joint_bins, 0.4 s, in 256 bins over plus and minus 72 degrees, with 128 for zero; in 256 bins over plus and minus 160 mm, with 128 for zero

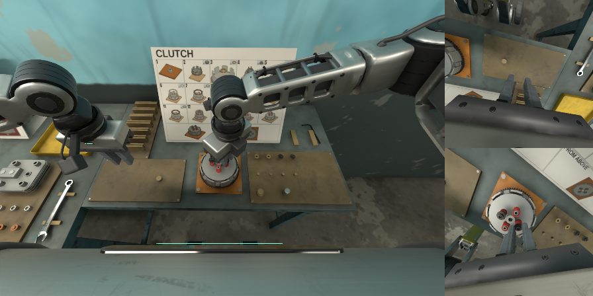R joints 87 18 -104 112 82 -78 -129, 331 -13 93, 0 0 -100, 70 -71 0, 15. L joints 64 71 -72 135 79 -91 62, 306 250 133, 0 0 -100, 1 100 0, 22. Torso joints 441. Base. Head 0 57. Camera 110 0 491, 54 0 -84, 0 -100 0

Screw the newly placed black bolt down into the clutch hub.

128 128 128 128 128 128 128 0 128 128 128 128 128 128 128 50 128 128 128 128 128 128
